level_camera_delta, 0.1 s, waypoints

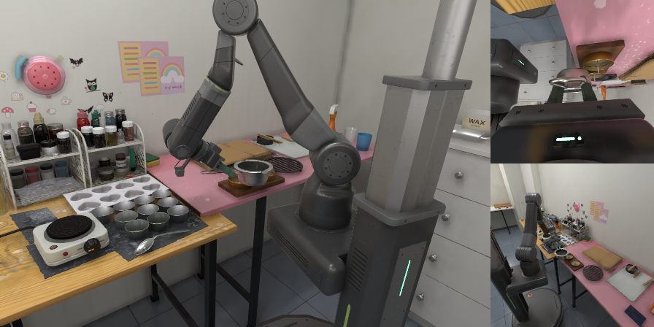R -35 400 959, 66 64 38, -54 5 84, 31. Base. Camera 1292, 2 36 93, 100 -5 0

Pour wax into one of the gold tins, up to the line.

R496498504494500494469 B499500501
